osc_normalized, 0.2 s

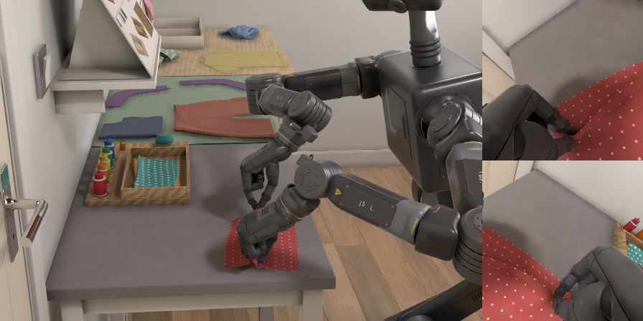R 450 125 838, 3 15 -99, 100 -1 3, 0, tips 14 42 123, 17 55 124, 7 45 63, -10 43 56, -22 41 51. L 470 282 798, -1 -17 -98, -99 12 -1, 0, tips 15 -41 125, 23 -52 126, 7 -43 64, -10 -40 58, -21 -41 52. Base. Camera 613 1449 1478, -9 -92 -38, -100 9 0

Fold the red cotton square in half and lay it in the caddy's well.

[0.000, 0.000, 0.000, 0.000, 0.000, 0.000, 1.00, 0.000, 0.000, 0.000, 0.000, 0.000, 0.000, 0.000, 0.000, 0.000, 0.000, 0.000, 0.000, 0.000, 0.000, 0.000, -0.006, 0.001, 0.047, -0.010, -0.022, -0.035, 1.00, 0.000, 0.000, 0.000, 0.000, 0.000, 0.000, 0.000, -0.006, 0.000, 0.000, 0.000, 0.000, 0.000, 0.000, 0.000, 0.000, 0.000, 0.000]
